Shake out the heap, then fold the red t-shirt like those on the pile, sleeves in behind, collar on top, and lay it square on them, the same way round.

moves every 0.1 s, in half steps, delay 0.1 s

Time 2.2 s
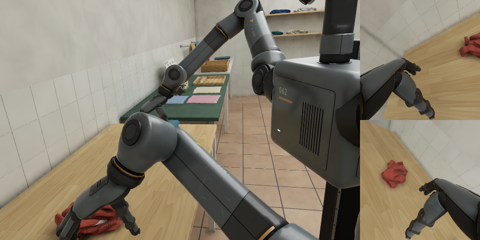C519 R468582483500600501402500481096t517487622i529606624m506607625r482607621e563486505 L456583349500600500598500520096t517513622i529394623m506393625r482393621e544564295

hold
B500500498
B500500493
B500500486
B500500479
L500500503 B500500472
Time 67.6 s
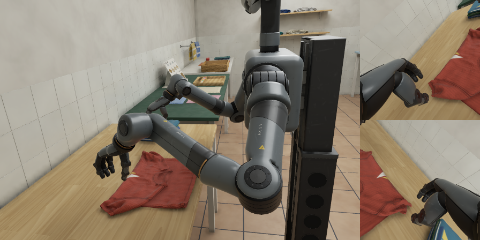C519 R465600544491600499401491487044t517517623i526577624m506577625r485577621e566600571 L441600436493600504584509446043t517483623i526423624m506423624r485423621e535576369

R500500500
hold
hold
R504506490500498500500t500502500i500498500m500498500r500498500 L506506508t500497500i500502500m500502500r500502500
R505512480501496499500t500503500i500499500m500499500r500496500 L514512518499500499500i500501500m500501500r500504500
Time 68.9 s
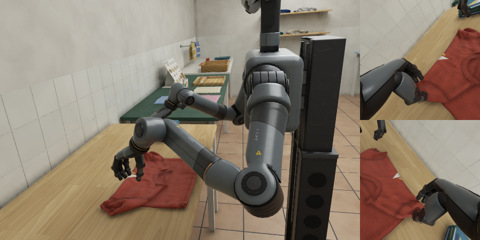C519 R468610529496600500402496479035t517521623i526573625m506573624r485573621e567602567 L451610448497600502584503446035t517479624i526428625m506427625r485427621e536581372

R509524463501494496500 L526524531
R508524464500494497500 L524522530500500497500
R506518473500496497500 L518518524
R506512481 L514512518499500499500
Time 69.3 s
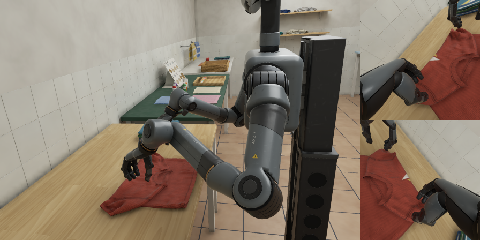C519 R470615521499600500403499475036t517520623i526573624m506573624r485573621e567603564 L457615455499600501584501446036t517479624i526427625m506427625r485427621e537585375

R504506490499498499500 L508508509
hold
hold
R500500500
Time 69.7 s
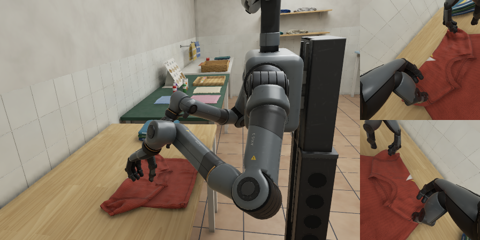C519 R471617518500600500404500473036t517520623i526573624m506573624r485573621e567604563 L459617458500600500584500446036t517479624i526427625m506427625r485427621e536586377

L500500500
R501506496 L504504504
R502514489 L509512508
R503522484 L515520510
R503528481 L516524512
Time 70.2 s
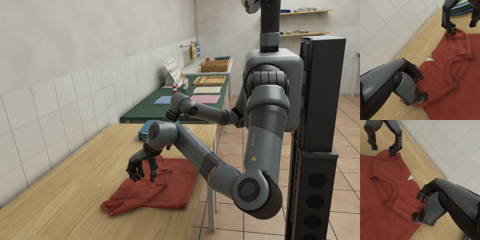C519 R471619516500600499404500473036t517520623i526573624m506573624r485573621e567604563 L460619459500600500584500446036t517479624i526427625m506427625r485427621e537587377

R503532484 L516528512
R502532489 L513528509
R501532493 L507530507
R501532496 L503530503
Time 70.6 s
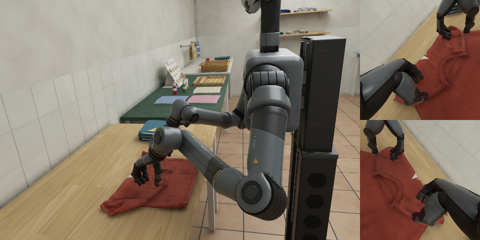C519 R472626513500600500404500473036t517520623i526573624m506573624r485573621e569605561 L463625461500600500584500446036t517479624i526427625m506427625r485427621e540589378

R500530497 L501528501
R500530500 L503526500
R500524500 L500522500
R500518500 L500516500
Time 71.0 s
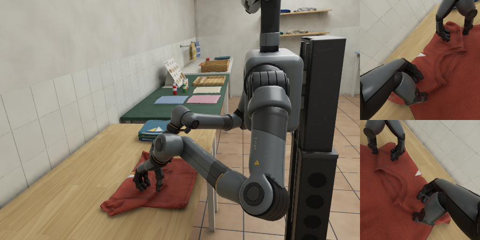C519 R472632513500600500404500473036t517520623i526573624m506573624r485573621e571605561 L464631461500600500584500446036t517479624i526427625m506427625r485427621e542590379

R501508499 L500508500
hold
R500500500
hold
hold
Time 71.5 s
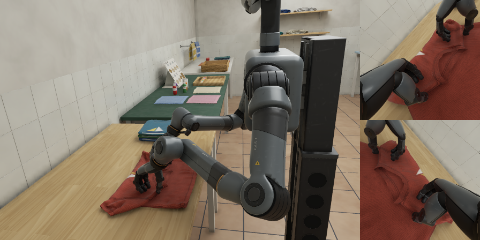C519 R472634513500600500404500473036t517520623i526573624m506573624r485573621e572606560 L463632461500600500584500446036t517479624i526427625m506427625r485427621e542591379

R501502501499500507500 L501504501503500505500
R501506501498500511500 L503506500506500508500
hold
L500500500
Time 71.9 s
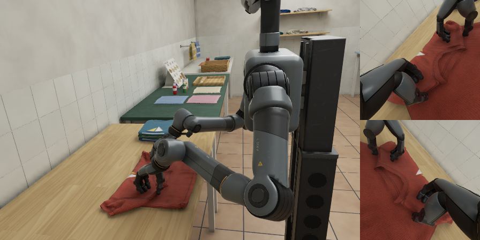C519 R472635513495600499404495473036t517520623i526573624m506573624r485573621e575606561 L464633461496600502584504446036t517479624i526427625m506427625r485427621e545591379

hold
hold
hold
Rt500503500i500498500m500498500r500498500 Lt500496500i500503500m500503500r500503500
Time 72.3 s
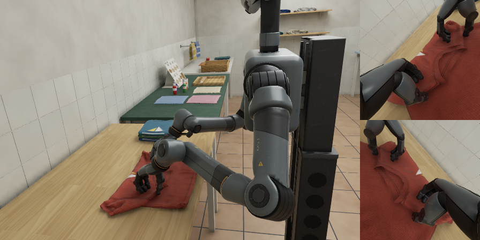C519 R472635513495600499404495473036t517520623i526573624m506573624r485573621e575606561 L463633461496600503584505446036t517479624i526427625m506427625r485427621e545591379

Rt500505500i500496500m500496500r500495500 Lt500494500i500505500m500505500r500505500
R500500500 Li500505500m500505500
Rt500504500i500496500m500496500r500495500 Lt500495500i499505500m500505500r500505500
Rt500504500i500496500m500496500r500495500 Lt500496500i499505500m500505500r500505500
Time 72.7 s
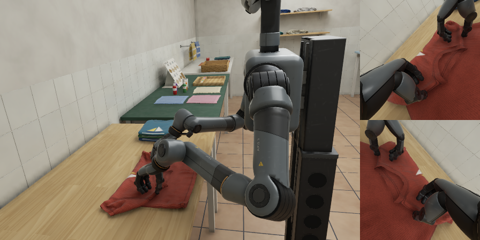C519 R472635513495600499404495473028t517525623i526569624m506569624r485569621e575606561 L464633461496600503584505446025t517474624i525432625m506432625r485431621e545591379

Rt500504500m500496500 Lt500496500i499505500m500505500r500505500
Rt500504500i500496500m500496500r500495500 Lt500495500i499506500m500505500r500505500
Rt500504500i500496500m500496500r500495500 Lt500495500i499506500m500505500r500505500
Rt500504500i500496500m500496500 Lt500495500i499506500m500505500r500505500
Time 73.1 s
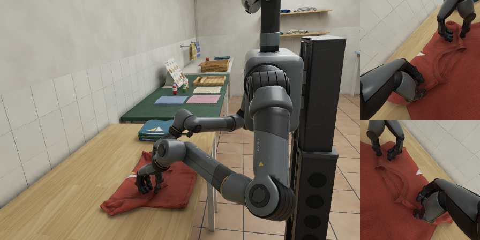C519 R472635513495600499404495473018t517530624i525564624m506564624r486562621e575606561 L464633461496600503584505446012t517468624i525440625m506439625r486438621e545591379

Rt500504500i500496500m500496500r500495500 Lt500495500i499506500m500505500r500505500
Rt500504500i500496500m500496500r500495500 Lt500495500i499506500m500505500r500505500
Rt500504500i500496500m500496500r500495500 Lt500495500i499507500m500505500r500505500
Rt500504500i500496500m500496500r500495500 Lt500495500i499507499m500505500r500505500
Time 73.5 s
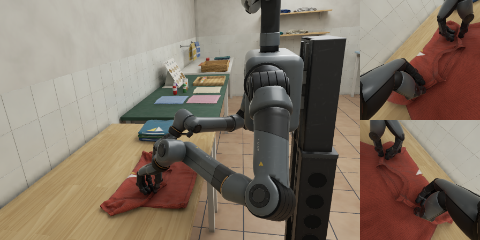C519 R472635513495600499404495473009t517534624i525560624m506559624r487557621e575606561 L464633461496600503584505446001t517463624i524446625m506444625r487444621e545591379

Rt500504500i500496500m500496500r500495500 Lt500495500m500506500r500505500
Rt500504500i500496500m500496500r500495500 Lt500494500i500504499m500506500r500505500
Rt500505500i500495500m500496500r500495500 Lt500493499i500502499m500503499r500505500
Rt500505500i500495500m500496500r500495500 Lt502483494i499509496m500505497
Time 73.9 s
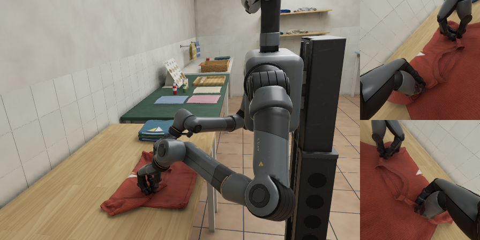C519 R472635513495600499404495473000t517538624i524555625m506555624r487551621e575606561 L464633461496600503584505446000t516460625i524450625m506450626r487450621e545591379

Rt500506500i499495500m500495500 Lt504470486i499517492m500509495
Ri499493499m500494500 Lt507461479i498522489m500511494
Rt500505498i499494498m500496499
Rt502520494i499488496m500494497 Lt508464480
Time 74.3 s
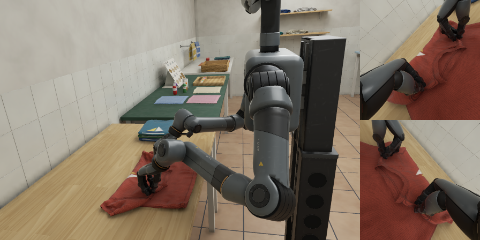C519 R472635513495600499404495473000t517538625i524553626m506552626r487547621e575606561 L464633461496600503584505446000t514456624i524452624m506450625r487452621e545591379

Rt504534486i498481492m500490494
Rt506543478i498475488m500487492
Rm500487493
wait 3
R500492500 L499492499
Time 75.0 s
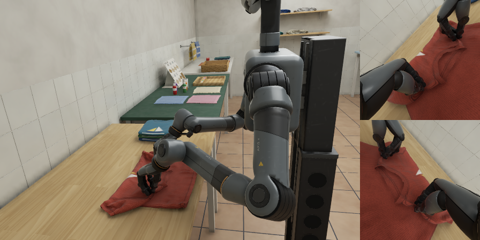C519 R472635513495600499404495473000t517539625i524553626m506552625r487547621e575606561 L464633461496600503584505446000t514456623i524452624m506450625r487452621e545591379

R497482500 L497482500
R496478502 L496478502
R496480502 L496478502501500501500
R497480500 L496478502
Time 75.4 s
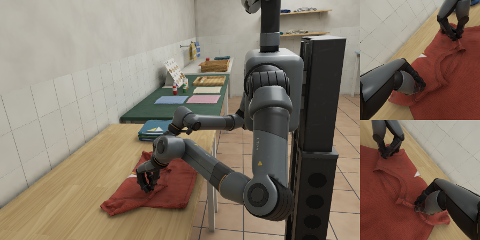C519 R471631513495600499404495473000t517540625i524553626m506550625r487547621e574606561 L463630461496600503584505446000t514456623i524452624m506450625r487452621e544591379

R497480500 L497480500
R497486500 L497486500t503501500i500499500m500499499r500498500
Lt503502500i500497500r500496500
Li500498500m500499500
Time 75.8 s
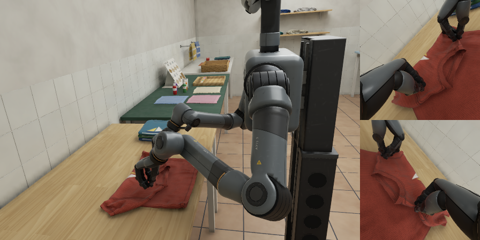C519 R470628513495600499404495473000t517540625i524553626m506550625r487547621e572605561 L462626462496600503584505446000t515458624i524450625m506449625r487451621e543590378

Lt503488496i500505498m500503499r500498500
Lt503482493i499510496m500505498
Lt502490497i500506498m500503499
Lt501498499i500501499m500501499
Lt501500500i500500499m500500499
Lt501499499i500500499
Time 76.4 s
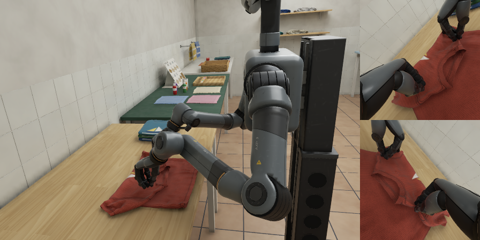C519 R470628513495600499404495473000t517540625i524553626m506550625r487547621e572605561 L462626462496600503584505446000t515458623i524448625m506449625r487449621e543590378

Lt501497499i500502500m500501500
Li500502500
L503504500t501502500i500498501m500497501r500496501
L504510498t500513501i501486502m500488501r499488501
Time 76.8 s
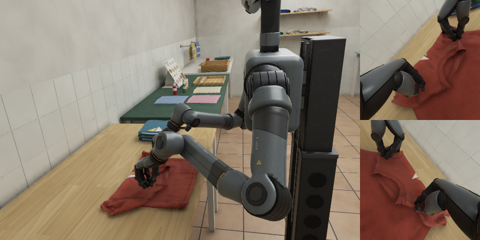C519 R470628513495600499404495473000t517540625i524553626m506550625r487547621e572605561 L462626462496600503584505446000t516458623i524448625m506449625r487448621e543590378

L504512498t500523501i502480501m500476502r498479500
L504510498t500522500i502481500m500483500r498482500
L504512498t501513499i501488498m500488498r499489499
L504512498m500496498r500495499
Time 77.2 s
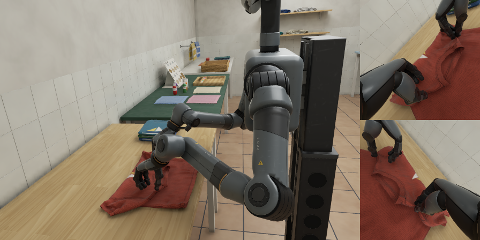C519 R470628513495600499404495473000t517540625i524553626m506550625r487547621e572605561 L463629461496600503584505446035t516479624i526428626m506428626r485428622e544590378

L504508498
Li500499500
L500500500i500501500
Li500501500
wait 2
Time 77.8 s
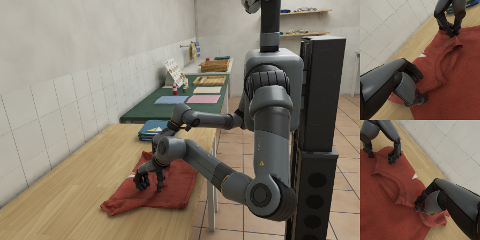C519 R470628513495600499404495473000t517540625i524553626m506550625r487547621e572605561 L464630461496600503584505446040t517482623i526425625m506425624r485425621e545590378

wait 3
L499506501499500499500
L499514501497500497500
L499518501497500497500
L499516501498500496500
hold
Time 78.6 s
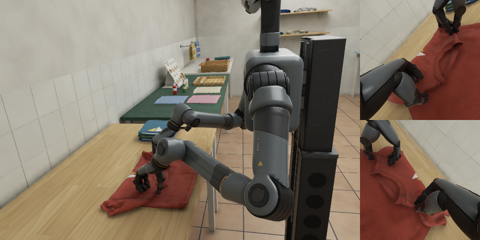C519 R470628513495600499404495473000t517540625i524553626m506550625r487547621e572605561 L464633461497600502584503446040t517482623i526425625m506425624r485425621e544591379

L500502500499500499500
hold
hold
Lt500496500i500505500m500505500r500504500
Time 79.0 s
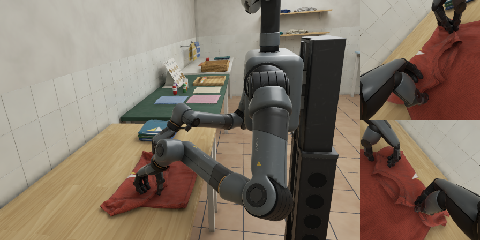C519 R470628513495600499404495473000t517540625i524553626m506550625r487547621e572605561 L463634461499600501584502446040t517482623i526425625m506425624r485425621e544591380

hold
Lt500496500i500505500r500504500
Lt500497500i500505500m500505500r500504500
Lt500497500i500505500r500504500
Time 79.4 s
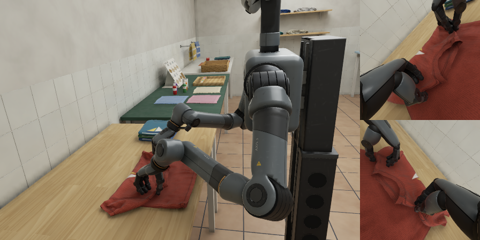C519 R470628513495600499404495473000t517540625i524553626m506550625r487547621e572605561 L463634461499600501584502446031t517478623i526430625m506430624r485429621e544591380

Lt500497500i500505500m500505500r500504500
Lt500497500i500505500m500505500r500504500
Lt500497500i500505500m500505500r500504500
Lt500496500i500505500m500505500r500504500
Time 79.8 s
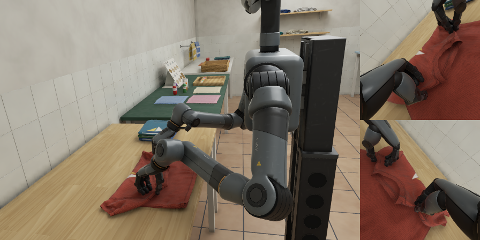C519 R470628513495600499404495473000t517540625i524553626m506550625r487547621e572605561 L463634461499600501584502446022t517475623i525437625m506436624r486434621e544591380

Lt500496500i500505500m500505500r500504500
Lt500496500i500505500m500505500r500504500
Lt500496500i499505500m500505500r500504500
Lt500496500i499505500m500505500r500504500
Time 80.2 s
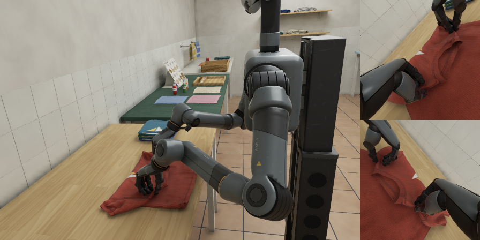C519 R470628513495600499404495473000t517540625i524553626m506550625r487547621e572605561 L463634461499600501584502446011t517470623i524443625m506442625r486439621e544591380

Lt500496500i499506500m500505500r500504500
Lt500496500i499506499m500505500r500504500
Lt500496500i499506499m500505500r500504500
Lt500496500m500505500r500504500
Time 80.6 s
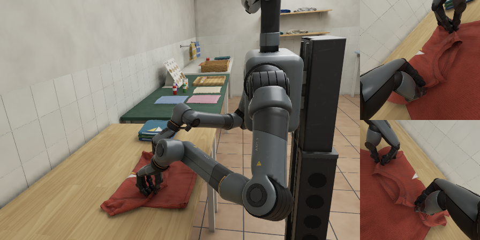C519 R470628513495600499404495473000t517540625i524553626m506550625r487547621e572605561 L463634461499600501584502446000t517466623i524449625m506448625r487444621e544591380

Lt500495500r500505500
Lt500494500r500505500
Lt500493500r500505500
Lt501492497i500505498m500503498
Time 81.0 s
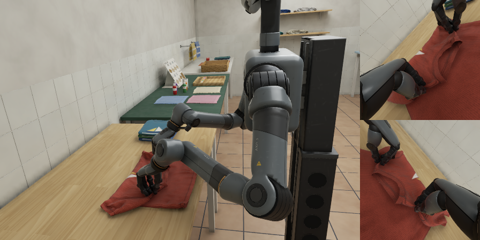C519 R470628513495600499404495473000t517540625i524553626m506550625r487547621e572605561 L463634461499600501584502446000t517464624i524449625m506451625r487450621e544591380

Lt502478491i499514494m500507496
Lt505466484i498522490m500511494
Lt505462480i498523488m500512493
Lt506463481
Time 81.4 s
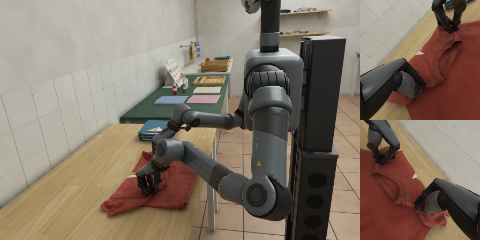C519 R470628513495600499404495473000t517540625i524553626m506550625r487547621e572605561 L463634461499600501584502446000t515461623i524452624m506452625r487452621e544591380

hold
Lt507466482
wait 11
L499492501
L497482500
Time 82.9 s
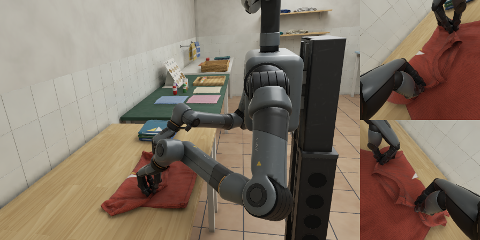C519 R470628513495600499404495473000t517540625i524553626m506550625r487547621e572605561 L464634461499600501584501446000t514459623i524452624m506451625r487452621e544591380

L496476502
L496478502
L496478502
L496478502
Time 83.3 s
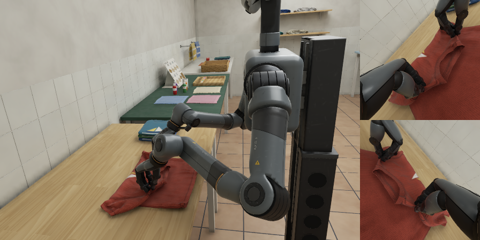C519 R470628513495600499404495473000t517540625i524553626m506550625r487547621e572605561 L463629461499600501584501446000t514460623i524452624m506451625r487452621e542590379

L499486501
hold
hold
hold
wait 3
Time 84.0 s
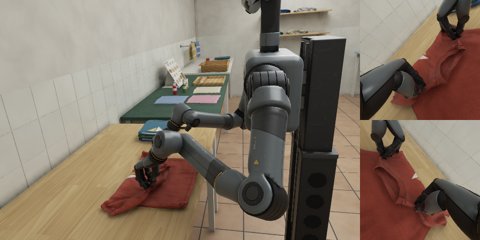C519 R470628513495600499404495473000t517540625i524553626m506550625r487547621e572605561 L462627462499600501584502446000t514460623i524452624m506451625r487452621e541590379

hold
R499488501500502500500 L497490500
R496478502 L493478502
R492468500500502500500 L489466501500498500500
R487460502500504497500 L486460501
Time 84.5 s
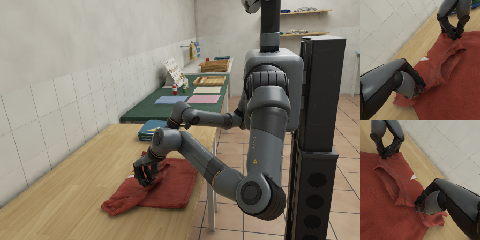C519 R470625513495600499404495474000t517540625i524553626m506550625r487547621e571605561 L462624462499600501584502446000t514460623i524452624m506451625r487452621e540590379

R485458502500504497500 L482458502500498500500
R483460504500504497500 L480460504500496500500
R482464505501504499500 L478464504
R480466504501504499500 L478466504
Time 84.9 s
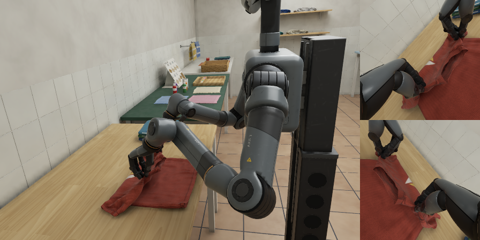C519 R466616514497600499403497477000t517540625i524553626m506550625r487547621e565604560 L458615462499600501586502449000t514460623i524452624m506451625r487452621e534589380

R478468504501504499500 L476468506501498501500
R476470506500506500500 L473470506500496503500
R472470507499506501500 L471470506500496503500
R469472507500506503500 L468472506
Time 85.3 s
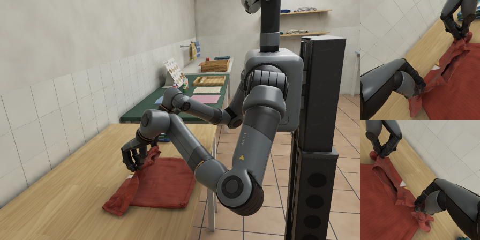C519 R462610515497600499402497481000t517540625i524553626m506550625r487547621e558603559 L452608464497600501587503450000t514459623i524453624m506451625r487452621e528588382

R466474508500504503500 L466474508501496501500
R464476508500504503500 L464476508501496501500
R464480508500506503500 L461480508500496503500
R462484509500506503500 L461484508500496503500
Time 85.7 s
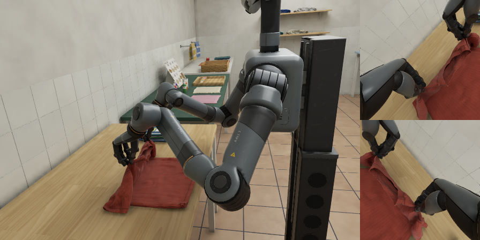C519 R454604517496600499401496484000t517540625i524553626m506550625r487547621e551600558 L444603465496600502588504452000t514460623i524453624m506451625r487452621e522587386

R462488509499506501500 L462488509
R462492509499506501500 L462490509501498501500
R461494508500504503500 L459494509501496501500
R459494509500504503500 L458494508500496503500
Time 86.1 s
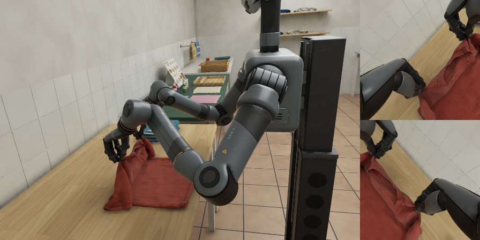C519 R446602519495600499401495489000t517540625i524553626m506550625r487547621e544597557 L436600467496600502589505454000t514460623i524453624m506451625r487452621e515585390

R459494509500506503500 L458496508500496503500
R459496509500506503500 L459496509
R461500508500504503500m500490494 L459500509500496503500
R461502508500504503500 L459502509502496504500
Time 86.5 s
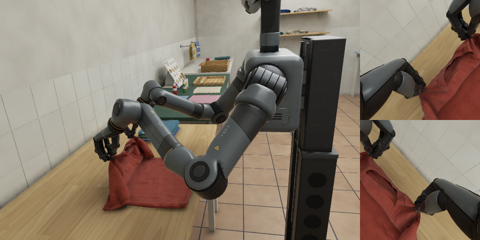C519 R436601521493600499401493492000t517540625i524554626m506550625r487547621e539594556 L427599469495600503590506457000t514460623i524453624m506451625r487452621e510584394

R461508508500506503500 L461508508502496504500
R462512509500506503500 L461510508
R462514509500506503500 L461514508501496501500
R462516509500506503500 L461516508500496503500
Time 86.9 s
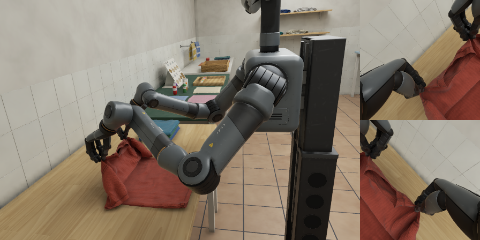C519 R428603523492600500400492496000t517540625i524554626m506549624r487547621e534591554 L418601471493600503591508459000t514460623i523453624m506451625r487452621e506583399

R464518508500506503500 L464518508500496503500
R468520506499506504500 L464518508502496504500
R468522506499506504500e486484506 L466522508502496504500
R468524506500506503500e482478514 L466524508
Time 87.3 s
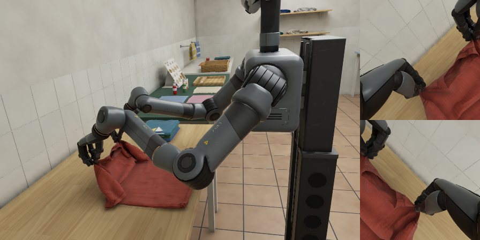C519 R420607525490599500401490500000t517540625i524554626m506549624r487547621e531589552 L409605473491600504592510462000t514460623i523453624m506451625r487452621e503582404

R469526507500506503500e483482507 L468526506500496503500
R469528507500506503500e487490494 L468528506
R472530507500506503500 L472530507501496501500
R475532504 L473530506
